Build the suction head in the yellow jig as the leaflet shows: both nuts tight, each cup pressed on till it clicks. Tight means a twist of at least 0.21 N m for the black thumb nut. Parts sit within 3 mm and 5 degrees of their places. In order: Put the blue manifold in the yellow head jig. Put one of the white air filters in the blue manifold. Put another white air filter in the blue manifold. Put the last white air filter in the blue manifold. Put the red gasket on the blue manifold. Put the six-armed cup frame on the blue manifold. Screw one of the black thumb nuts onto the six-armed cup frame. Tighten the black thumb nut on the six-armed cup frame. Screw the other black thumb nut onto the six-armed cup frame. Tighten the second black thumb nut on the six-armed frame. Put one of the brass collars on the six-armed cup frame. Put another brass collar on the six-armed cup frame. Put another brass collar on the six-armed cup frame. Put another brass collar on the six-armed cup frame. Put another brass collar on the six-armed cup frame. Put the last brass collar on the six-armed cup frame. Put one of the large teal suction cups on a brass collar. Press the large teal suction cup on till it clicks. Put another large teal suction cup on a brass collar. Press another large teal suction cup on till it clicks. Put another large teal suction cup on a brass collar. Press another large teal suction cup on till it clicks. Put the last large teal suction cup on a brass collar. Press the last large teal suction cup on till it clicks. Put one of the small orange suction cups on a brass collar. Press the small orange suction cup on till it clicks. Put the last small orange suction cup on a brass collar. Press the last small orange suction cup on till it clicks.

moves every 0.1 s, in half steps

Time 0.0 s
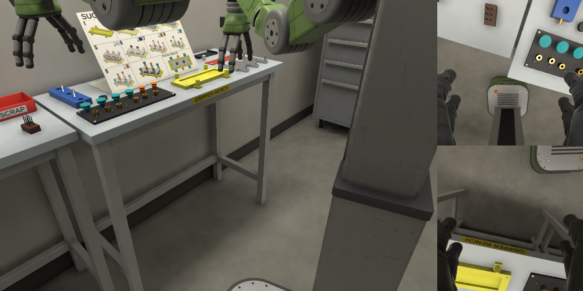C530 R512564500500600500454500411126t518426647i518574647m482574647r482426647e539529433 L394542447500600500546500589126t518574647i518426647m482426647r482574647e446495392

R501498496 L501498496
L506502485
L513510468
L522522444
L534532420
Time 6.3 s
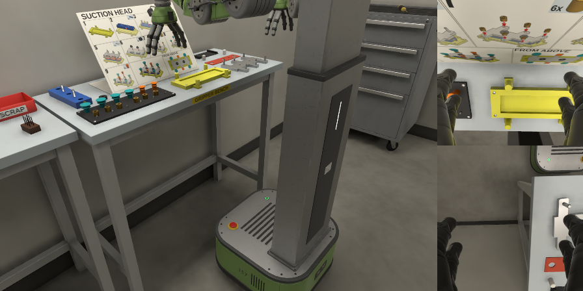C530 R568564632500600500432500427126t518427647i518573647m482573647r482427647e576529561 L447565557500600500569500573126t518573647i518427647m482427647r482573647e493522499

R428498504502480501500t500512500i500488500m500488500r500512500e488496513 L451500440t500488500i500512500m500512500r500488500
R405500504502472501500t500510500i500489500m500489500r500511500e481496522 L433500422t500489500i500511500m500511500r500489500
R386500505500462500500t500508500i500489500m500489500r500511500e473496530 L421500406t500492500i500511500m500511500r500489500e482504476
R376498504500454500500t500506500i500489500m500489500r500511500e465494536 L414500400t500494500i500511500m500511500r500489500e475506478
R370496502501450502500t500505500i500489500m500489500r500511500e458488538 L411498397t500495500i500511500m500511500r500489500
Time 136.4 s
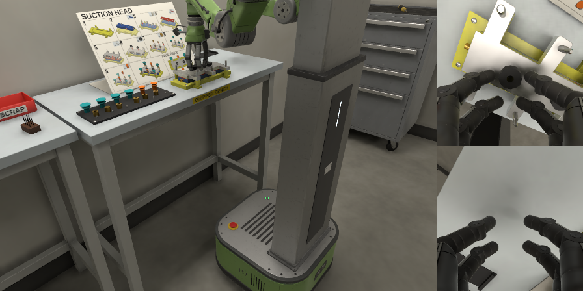C530 R516572617500600500494500400033t519476647i518525647m482524647r482476647e565533563 L478579546500600500529500596035t518525646i518474647m482484644r482516644e510535478

L499500516500384500500m500494501
L496498515500384500500i500502500m500496501r500503501
L494498515500384500500r500502500e490512520
L490500512500384500500e493502517
L487500509500384500500r500501500e492498514
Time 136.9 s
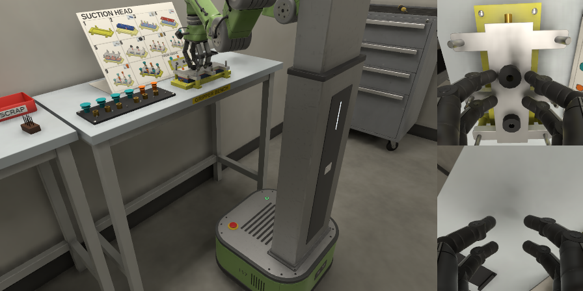C530 R516572617500600500494500400033t519476647i518525647m482524647r482476647e566533563 L477580550500600500424500565033t518525647i518476647m482476647r482524646e507539483

L486498506500384500500e492500512
L484498504500384500500e493502510
L484498499500384500500e494500507
L483500495500384500500e497502503
L484500491500384500500e498502499
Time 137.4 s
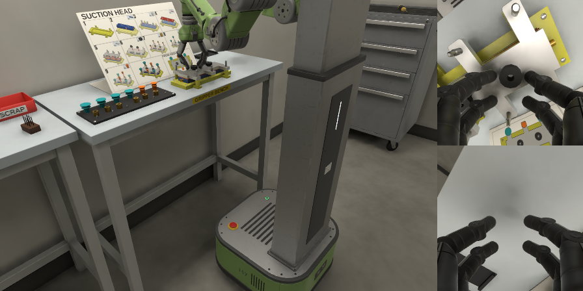C530 R516572617500600500494500400033t519476647i518525647m482524647r482476647e565533563 L472580551501600500406500467033t518525647i518476647m482476647r482524646e506539486

L487498488500384500500e499502496
L487498486500384500500e502500494
L490500483500384500500e502502492
L495498482499384502500e505502489
L499498481499384502500e506500487
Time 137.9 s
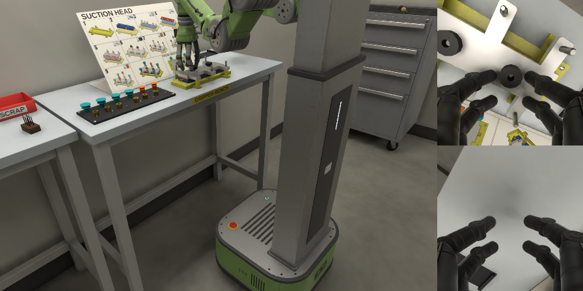C530 R516572617500600500494500400033t519476647i518525647m482524647r482476647e565533563 L469579548500600500483500402033t518525647i518476647m482476647r482524646e506539484

L504500480500384500500e508500486
L506500481500388500500e508502486
L506500485500408500500e508502488
L507498492500432500500e505500491
L506500493500462500500e504500495
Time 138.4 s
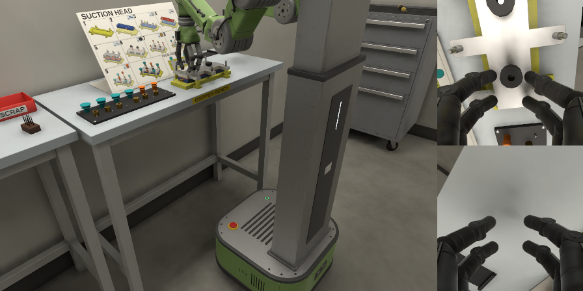C530 R516572617500600500494500400033t519476647i518525647m482524647r482476647e565533563 L470579544500600500565500424033t518525647i518476647m482476647r482524646e508540481

L503500497e501500498
Le500500500
hold
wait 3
L501500496
hold
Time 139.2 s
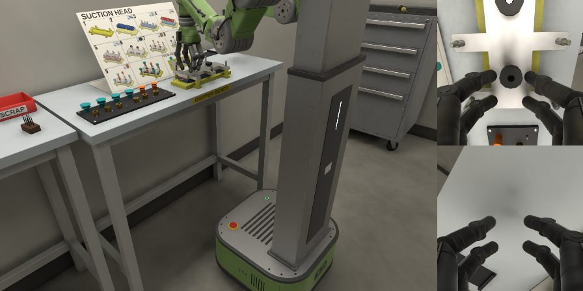C530 R516572617500600500494500400033t519476647i518525647m482524647r482476647e565533563 L470580544500600500569500428033t518525647i518476647m482476647r482524646e508540480

hold
hold
L500498500500512500500t500495500i500506500m500506500r500495500
L498498501500526500500t500489500i500512500m500511500r500489500
L496498505500552500500t500493500i500506500m500506500r500494500
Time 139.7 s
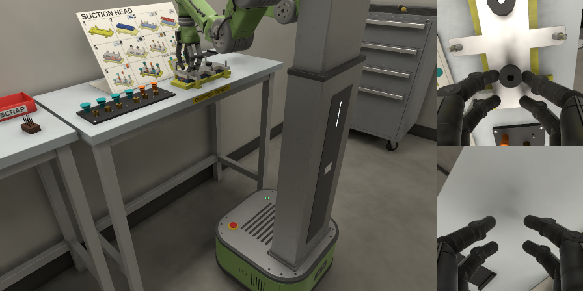C530 R516572617500600500494500400033t519476647i518525647m482524647r482476647e565533563 L470579544500600500559500419024t518520647i518480648m482482647r482518647e508539481

L495500509500578500500t500496498i500508497m500507497r500494498
L496500513500600500500t500491495i500517492m500513494r500488494
L497500516500612500500t500485493i500525488m500520490r500480490
L501498517500618500500i500523489m500516492r500484492
L506498516502620501500t500483493i500525489m500511495r500488495
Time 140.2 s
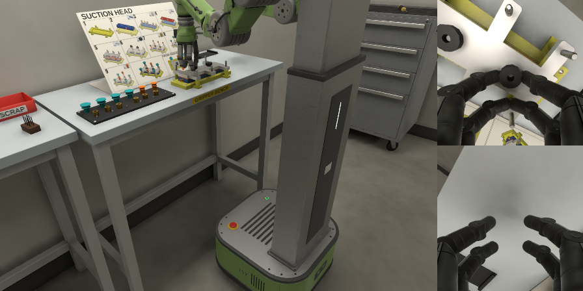C530 R516572617500600500494500400033t519476647i518525647m482524647r482476647e565533563 L469580548500600500469500405020t519518646i518482646m482495641r482506641e507535483

L511498513502622501500
L513496512500622500500
L516498509500620500500
L519498506501620498500
L520498502501620498500
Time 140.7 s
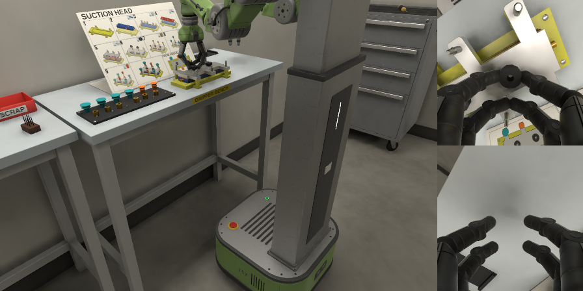C530 R516572617500600500494500400033t519476647i518525647m482524647r482476647e566533563 L473580551501600500401500484020t519518646i518482646m482494642r482506642e507531484

L520498497500622500500
L519498493500620500500e505496489
L518498489500620500500e506502487
L515498485500620500500e506504485
L511498482500620500500e506502485
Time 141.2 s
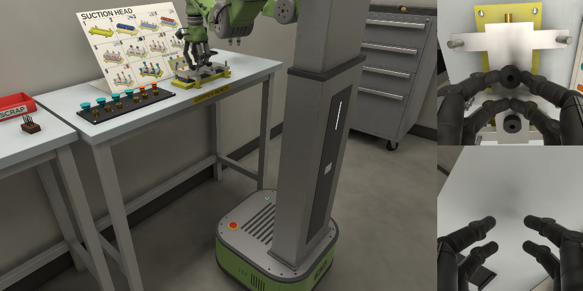C530 R516572617500600500494500400033t519476647i518525647m482524647r482476647e565534563 L477580550500600499440500580020t519518646i518482646m482494642r482506642e509529481

L508498479500622500500e507500483
L504498478500620500500e507500483
L500498479500620500500e506502485
L497498480500620500500e506500487
L493498481500622500500e505500491
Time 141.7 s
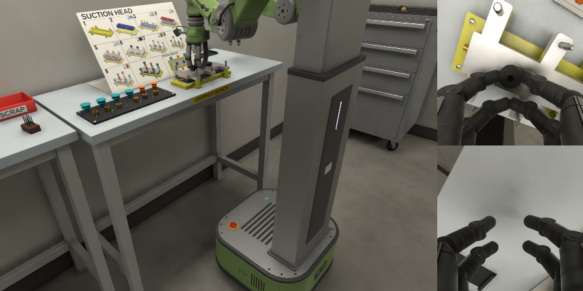C530 R516572617500600500494500400033t519476647i518525647m482524647r482476647e565534563 L478580545500600500544500590020t519518646i518482646m482494642r482506642e511530476

L490498485500618500500e504502495
L489498488500596500500e503498497
L492498491500570500500e501498498
L495498496499538502500e500500500
L499498498499514502500
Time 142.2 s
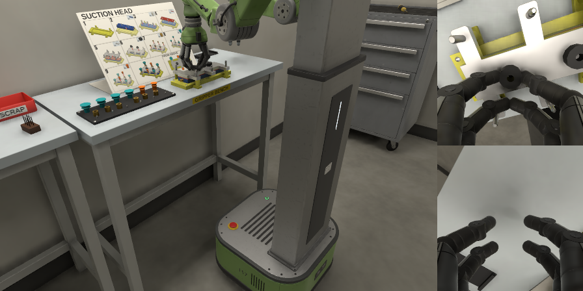C530 R516572617500600500494500400033t519476647i518525647m482524647r482476647e565534563 L476580543500600500589501545020t519518646i518482646m482494642r482506642e511530475

hold
hold
L502498501500494500500t500487496i500519493m500508497r500492497
L502498501500488500500t500496499i500507498m500503499r500497499
L504498501500468500500t500501500i500499500m500499500r500501500
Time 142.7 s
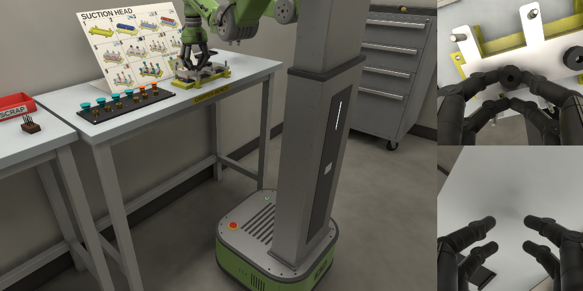C530 R516572617500600500494500400033t519476647i518525647m482524647r482476647e565534563 L476580543500600500586500551022t518519646i518481647m482494642r482506642e511530476

L507498504500444500500t500501500
L510498507500416500500t500501500i500498500m500498500r500502500
L511500512502394501500t500502500i500498500m500498500r500502500
L508500515500384500500t500504499i500496499m500493501r500507501
L506500516500384500500t500505500i500496500m500488503r500512503
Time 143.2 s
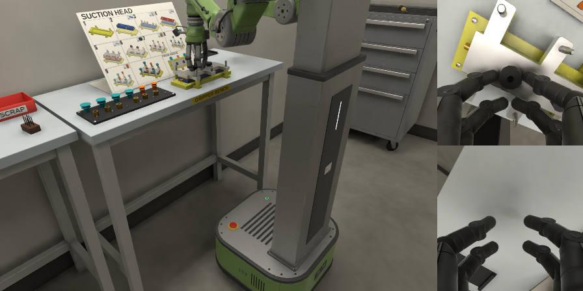C530 R516572617500600500494500400033t519476647i518525647m482524647r482476647e565534563 L478580546500600500518500598030t518523646i518478646m482489643r482511643e510534478

L504498516500384500500t500502500i500497500m500487503r500512503
L500498515500384500500m500490503r500510503
L494500515500382500500m500494502r500506502
L490500514500384500500r500504501e490508520
L488498511500384500500m500498500e491498516
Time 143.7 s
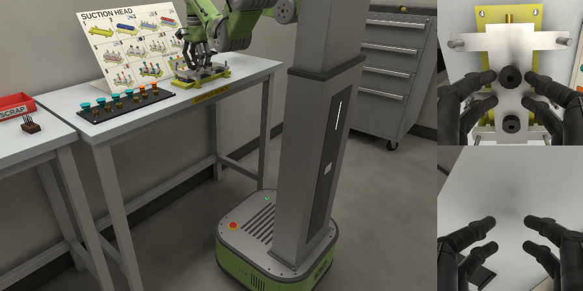C530 R516572617500600500494500400033t519476647i518525647m482524647r482476647e565534563 L477580550500600500424501565033t518525646i518476646m482477646r482523646e508539483

L485498508500384500500m500499500e492496514
L484500504500384500500m500499500e492502512
L484500499500384500500e493502508
L484498497500384500500e496500505
L483498493500384500500e497500503
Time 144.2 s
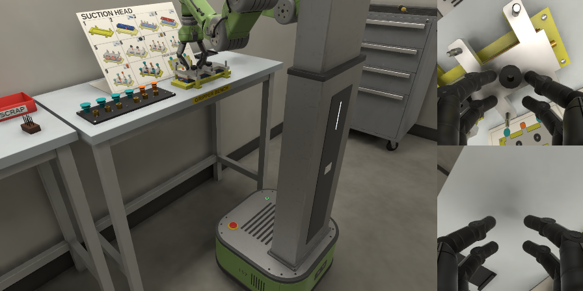C530 R516572617500600500494500400033t519476647i518525647m482524647r482476647e565534563 L472580551501600500406501466033t518525646i518476646m482476646r482524646e506539485

L484498489499384502500e498502499
L487500486499384502500e501502496
L490500485500384500500e502502492
L495500482500384500500e503500490
L497498480500384500500e505500489
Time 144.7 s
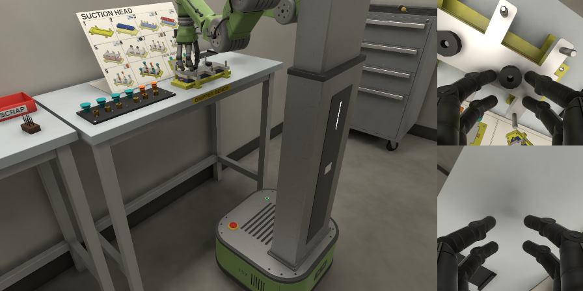C530 R516572617500600500494500400033t519476647i518525647m482524647r482476647e565534563 L469580547500600500483500401033t518525646i518476646m482476646r482524646e506539484

L499498481500384500500e508500486
L504500480500384500500e508502486
L507500481500386500500e508502486
L510500486500406500500e508498488
L509498492500432500500
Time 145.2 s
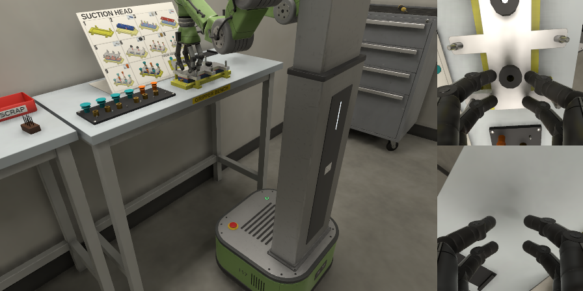C530 R516572617500600500494500400033t519476647i518525647m482524647r482476647e565534563 L470580544500600500570500429033t518525646i518476646m482476646r482524646e508539480

L506498495499464502500
hold
L502500499500498500500
hold
hold
L499498498500512500500t500498500i500503500m500502500r500498500
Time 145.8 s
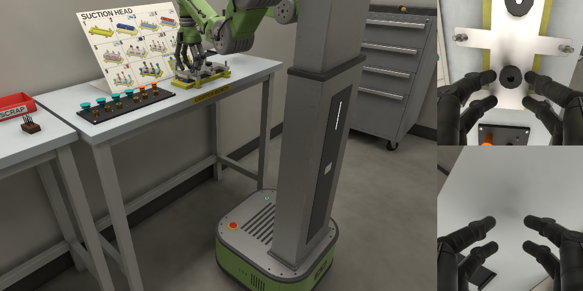C530 R516572617500600500494500400033t519476647i518525647m482524647r482476647e565534563 L471580543500600500577500437033t518525646i518476646m482476646r482524646e509540480

L498498499500526500500t500492500i500508500m500508500r500492500
L496498505500550500500t500489500i500512500m500511500r500489500
L493500508500572500500t500498499i500504499m500504499r500496499
L495500511500594500500t500494497i500511495m500509496r500491496
L496500513500606500500t500487494i500519491m500515492r500485492
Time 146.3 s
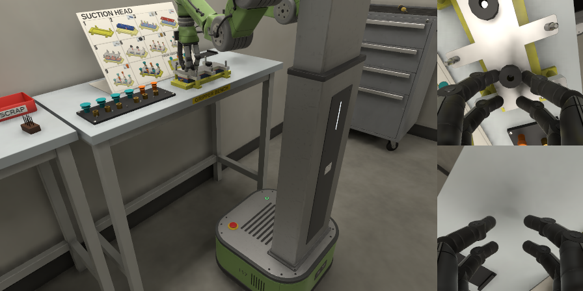C530 R516572617500600500494500400033t519476647i518525647m482524647r482476647e565534563 L469580545500600500536500407023t518519646i518481647m482485645r482515645e508537481

L499498516500612500500t500485493i500523489m500518491r500482491
L504498516502614501500t500483494i500524490m500515494r500485494
L508498515502614501500i500524490e498476506
L511498513500614500500
L513498512500614500500
